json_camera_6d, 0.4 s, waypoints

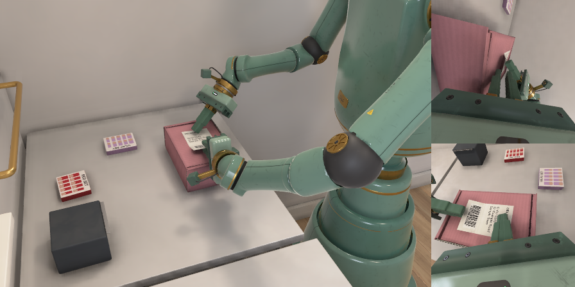R -53 -44 1151, -59 81 -4, -66 -44 61, 0. L -22 9 1070, -35 -29 89, -9 -93 -34, 12. Base. Camera 712, 0 -82 -57
{"right": {"position": [-0.053, -0.044, 1.151], "rotation": [-0.476, -0.388, -0.789, -0.656, -0.441, 0.612], "gripper": 0.000}, "left": {"position": [-0.022, 0.009, 1.070], "rotation": [-0.933, 0.200, -0.300, -0.091, -0.935, -0.343], "gripper": 0.012}, "base": [0.000, 0.000, 0.000]}

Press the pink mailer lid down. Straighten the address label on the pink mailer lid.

{"right": {"position": [-0.052, -0.041, 1.152], "rotation": [-0.482, -0.379, -0.790, -0.656, -0.441, 0.612], "gripper": 0.000}, "left": {"position": [-0.012, 0.022, 1.044], "rotation": [-0.935, 0.198, -0.296, -0.093, -0.938, -0.335], "gripper": 0.012}, "base": [0.000, 0.000, 0.001]}
